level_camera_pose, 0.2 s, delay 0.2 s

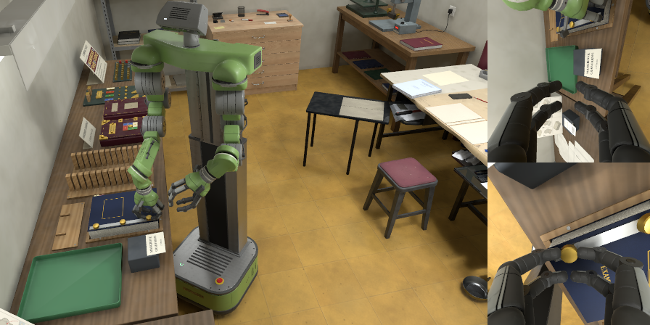R -411 1162 1225, 0 100 5, -99 0 15, 19, tips 18 -17 131, 18 18 131, -18 10 127, -18 -9 127. L -252 930 1050, -73 67 -13, 66 75 12, 20, tips 18 18 147, 18 -18 146, -18 -18 146, -18 18 147. Base. Camera 1208, -1 58 81, 100 1 0
R397790556500600505401500515019t500500500i500500500m500500500r500500500 L437732512427567487566575512020t500500500i500500500m500500500r500500500 B500500500

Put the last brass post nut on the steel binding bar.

R396790557500600506400500502024t500497500i500503499m500503500r500497500 L437732513427567487566574512020i500501501m500501501
